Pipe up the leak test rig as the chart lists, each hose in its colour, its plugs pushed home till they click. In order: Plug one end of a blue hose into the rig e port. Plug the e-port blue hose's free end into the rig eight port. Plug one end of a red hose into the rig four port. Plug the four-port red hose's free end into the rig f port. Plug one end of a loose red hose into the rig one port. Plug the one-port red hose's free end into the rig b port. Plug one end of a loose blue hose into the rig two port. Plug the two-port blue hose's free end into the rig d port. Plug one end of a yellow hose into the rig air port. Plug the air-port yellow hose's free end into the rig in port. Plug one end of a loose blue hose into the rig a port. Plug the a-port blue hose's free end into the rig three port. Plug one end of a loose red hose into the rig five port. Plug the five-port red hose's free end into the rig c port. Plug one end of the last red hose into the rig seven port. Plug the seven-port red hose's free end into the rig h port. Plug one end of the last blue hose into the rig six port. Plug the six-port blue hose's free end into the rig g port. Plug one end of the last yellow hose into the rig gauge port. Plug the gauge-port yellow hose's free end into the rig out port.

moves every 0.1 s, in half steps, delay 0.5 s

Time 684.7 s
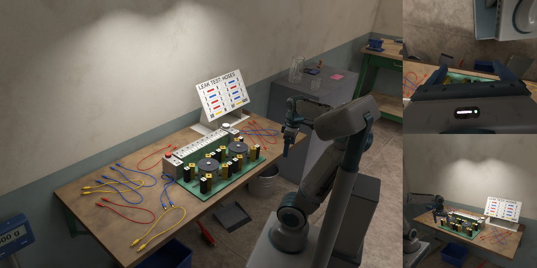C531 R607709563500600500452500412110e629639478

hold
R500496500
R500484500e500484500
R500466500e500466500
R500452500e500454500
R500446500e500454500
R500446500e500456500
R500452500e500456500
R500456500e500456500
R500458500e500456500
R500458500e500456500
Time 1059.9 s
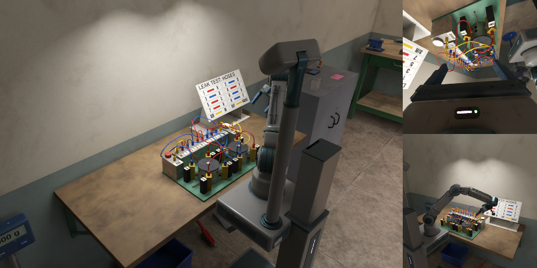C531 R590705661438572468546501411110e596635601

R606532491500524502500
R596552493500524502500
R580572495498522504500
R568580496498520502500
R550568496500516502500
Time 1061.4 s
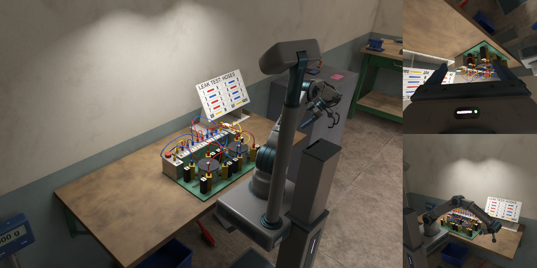C531 R645725657429570497504500400110e627651601

hold
hold
hold
hold
hold
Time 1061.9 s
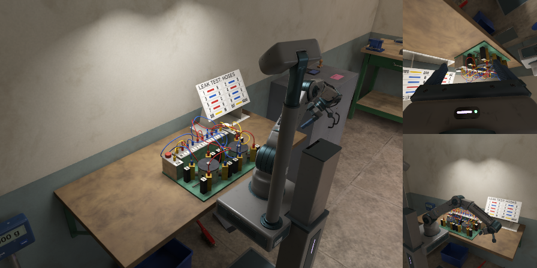C531 R645725657429570497504500400110e627651601

hold
hold
hold
hold
hold
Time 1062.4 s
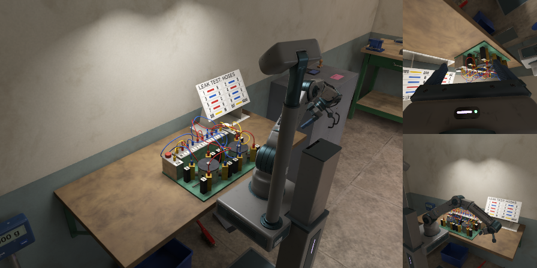C531 R645725657429570497504500400110e627651601

done
